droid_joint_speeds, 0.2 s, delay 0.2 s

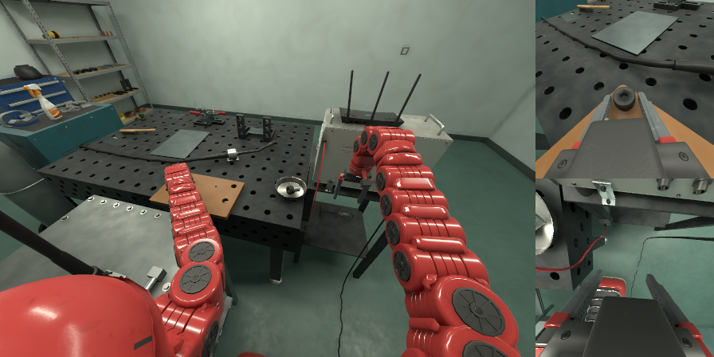R joints 19 35 -13 2 7 -36 9, 717 -160 107, 0 0 -100, 0 -100 0, 80. L joints 1 26 22 3 7 -12 3, 747 646 50, 58 59 -57, 71 -70 0, 48. Torso joints 606. Camera 167 21 631, 73 19 -65, 25 -97 0

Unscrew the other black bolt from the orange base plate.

[0.01, 0.00, -0.01, 0.00, 0.00, 0.00, 0.01, 0.00, 0.87, 0.07, -0.41, -0.06, 0.52, -0.09, -1.11, 0.39, 0.000]
